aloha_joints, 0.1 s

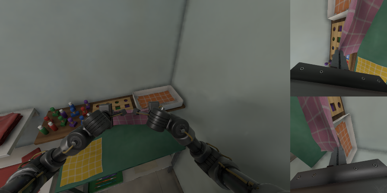R joints 34 6 -45 121 -24 -103 155, 548 -35 1179, 78 6 -63, 62 5 78, 2. L joints 31 27 -46 134 3 -104 -39, 531 183 1180, 78 6 -62, -62 -5 -78, 3. Torso joints 940. Base. Head 0 41. Camera 134 0 1643, 75 0 -66, 0 -100 0
[0.545, 0.466, -0.795, 2.338, 0.058, -1.811, -0.681, 0.02, 0.600, 0.103, -0.784, 2.106, -0.411, -1.803, 2.702, 0.02, 0.940, 0.000, 0.000, 0.000, 0.001, 0.722]

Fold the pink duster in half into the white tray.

[0.590, 0.446, -0.795, 2.324, 0.042, -1.819, -0.686, 0.03, 0.625, 0.106, -0.763, 2.118, -0.404, -1.808, 2.679, 0.04, 0.941, 0.000, 0.000, 0.000, 0.002, 0.721]
